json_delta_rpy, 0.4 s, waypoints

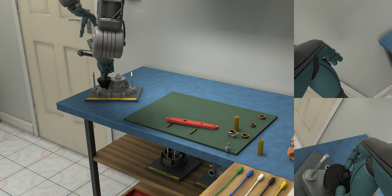R 169 134 880, 4 3 -100, 69 72 5, 24, tips 16 18 106, 17 70 107, 6 44 73, -10 40 65. L 299 491 1012, 1 0 -100, -99 -17 -1, 96, tips 15 12 123, 21 -106 124, 4 -106 125, -13 -107 122. Base. Camera -648 -1366 1473, 53 76 -38, 81 -59 -5

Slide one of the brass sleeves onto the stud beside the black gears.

{"right": {"position": {"x": -0.5, "y": -0.6, "z": 49.1}, "rotation": {"roll": 0.1, "pitch": -0.1, "yaw": 0.0}, "grip": 0.15, "thumb": {"thumb_x": 0.7, "thumb_y": 6.5, "thumb_z": -0.6}, "index": {"index_x": 0.1, "index_y": -2.4, "index_z": -0.3}, "middle": {"middle_x": 0.0, "middle_y": 0.0, "middle_z": -1.4}, "ring": {"ring_x": 0.0, "ring_y": 0.3, "ring_z": -1.6}}, "left": {"position": {"x": -0.1, "y": -0.1, "z": 0.0}}, "base": {"forward": -0.1, "left": 0.1, "turn_left": 0.0}}
